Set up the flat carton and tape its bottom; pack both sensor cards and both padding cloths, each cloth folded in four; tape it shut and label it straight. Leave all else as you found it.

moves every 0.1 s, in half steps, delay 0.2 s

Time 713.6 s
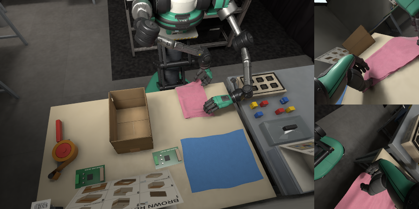C559 R565721426458590486589544515028t515525625i521568625m504568625r488568622l472570610e488630421 L574721375458590487589544516028t515475624i521432625m504432625r488432621l472430609e627676463

R520486504 L519488503
R521486503500502500500 L523486504
R521486503 L522486506
R519486506 L520486504499502502500
R517488504 L516490503
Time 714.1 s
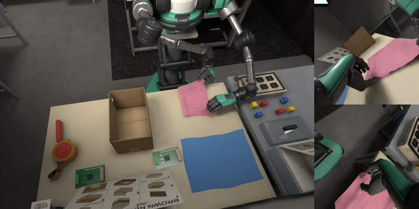C559 R569718427458590486589544515028t515525625i521568625m504568625r488568622l472570610e491630421 L578718376458590487589544516028t515475624i521432625m504432625r488432621l472430609e629676464

R513490503 L511492502500500500500
R509494502 L509494502
R504496501
hold
hold
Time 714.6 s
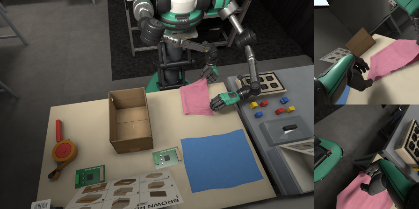C559 R573716428458590486589544515028t515525625i521568625m504568625r488568622l472570610e494630422 L582716377458590487589544515028t515475624i521432625m504432625r488432621l472430609e631675465

hold
hold
hold
hold
hold
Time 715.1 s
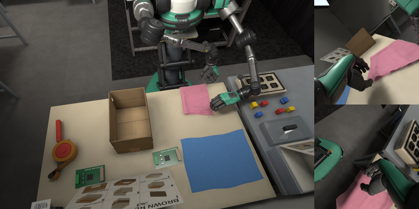C559 R573716428458590486589544515028t515525625i521568625m504568625r488568622l472570610e495630422 L582716377458590487589544515028t515475624i521432625m504432625r488432621l472430609e631675465

hold
hold
hold
hold
hold
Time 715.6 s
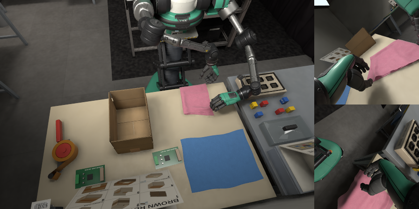C559 R573716428458590486589544515028t515525625i521568625m504568625r488568622l472570610e495630422 L582716377458590487589544515028t515475624i521432625m504432625r488432621l472430609e631675465

hold
hold
hold
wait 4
B495500500
B482500500
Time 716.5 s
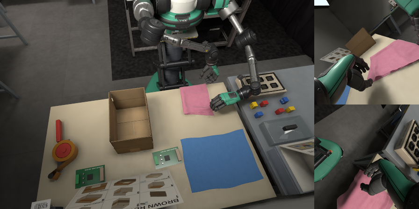C559 R573716428458590486589544515028t515525625i521568625m504568625r488568622l472570610e495630422 L582716377458590487589544515028t515475624i521432625m504432625r488432621l472430609e631675465

B466500500
B454500500
B451500501
B456500501
B469500500
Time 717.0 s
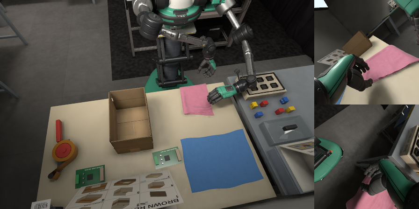C559 R571716442458590486589544515028t515525625i521568625m504568625r488568622l472570610e492630434 L579716391458590487589544515028t515475624i521432625m504432625r488432621l472430609e629675477

B485500500
L502506489
hold
hold
hold
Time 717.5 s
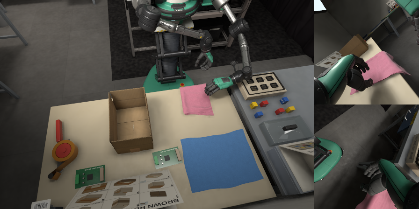C559 R569716452458590486589544515028t515525625i521568625m504568625r488568622l472570610e490630447 L578716402458590487588544515028t515475624i521432625m504432625r488432621l472430609e627675490

hold
hold
hold
R491498492497502495500r500501500l500501500 L502496501497498503500i500499500m500499500r500499500l500499500
R482492490493504486500t500499500i500502500m500502500r500502500l500502500 L500488506495494506500t500501500i500498500m500498500r500498500l500498500
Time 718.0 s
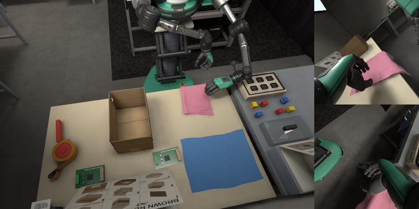C559 R569716453458590486589544515028t515525625i521568625m504568625r488568622l472570610e490630447 L578716402458590487588544515028t515475624i521432625m504432625r488432621l472430609e627675490

R471488485491506479500 L501482511491490508500
R465486483490508475500t500498500i500502500m500502500r500502500l500503500 L501480514488488511500t500502500i500498500m500498500r500497500l500498500
R462486480490508472500 L501482514488486514500t500502500r500498500
R463488481488508471500t500497500i500502500m500502500r500502500l500502500 L500482516488486514500t500503500i500498500m500498500r500498500l500498500
R465490483488508471500 L500482516487486512500
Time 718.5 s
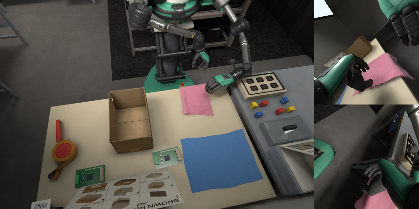C559 R563714449472594481595530508031t515524625i521570625m504570625r488571622l472573610e479627446 L578712404453585478584551518032t515476624i521430625m504430625r488429621l473427609e631677496

R463490484490508472500t500498500i500502500m500502500r500502500l500502500e421504508 L500484518487486512500t500502500i500498500m500498500r500498500l500497500
R465492485490508472500t500498500e421514511 L500486518488486514500l500498500
R468492485488510474500t500498500i500502500m500502500r500502500l500503500 L498488517488486514500t500502500i500498500m500498500r500497500l500498500
R469496487488510474500t500498500 L497490519488488514500m500498500r500498500
R471496485487508473500t500498500i500502500m500502500r500502500 L496490520487488512500t501503500i500498500m500497500r500498500l500498500
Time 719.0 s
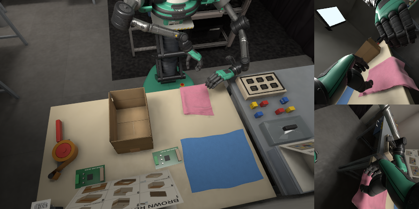C559 R555711444495596473600505498037t515521625i521573625m504573625r488573622l473575610e458627448 L578708407448576462575562523037t514479624i521427625m504427625r488426621l473424609e636681508

R471498488488508471500t500498500i500502500m500502500r500502500l500501500 L497492521487486512500i500498500m500498500
R472498489488508471500t500498500i500502500m500502500r500502500l500502500 L497496521488486514500t500503500i500497500m500498500r500498500l500497500
R475498492488508474500t500498500i500502500m500502500r500502500 L496498520488488514500i500498500l500498500
R478500492487510473500t500498500i500502500m500502500r500502500l500502500 L494498522488488514500t500503500i500498500m500498500r500497500l500497500
R480502493487510473500t500497500i500502500m500502500r500502500l500502500 L494500522487486512500m500498500
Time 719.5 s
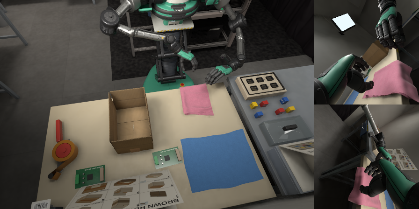C559 R549710441516591462597479491042t515518625i521576625m504576625r488576622l473578610e439641455 L577705412445565448564573524044t515482624i521424625m504424625r488424621l473421609e636686520

R480504496488508471500i500502500m500502500r500502500 L493502523487486512500t500502500i500498500m500497500r500497500l500498500
R481504497487508473500t500497500i500503500m500503500r500503500l500503500 L492504525487486512500t500502500i500497500l500498500e476526546
R481506497487508473500i500502500 L492504527488488514500t500502500m500498500r500498500l500498500e472526547
R484506497487508473500t500497500i500503500m500503500r500503500l500503500 L491506529488488514500t500503500i500497500m500498500r500498500l500498500
R484508497488508471500 L489508531488486514500m500498500r500498500l500498500
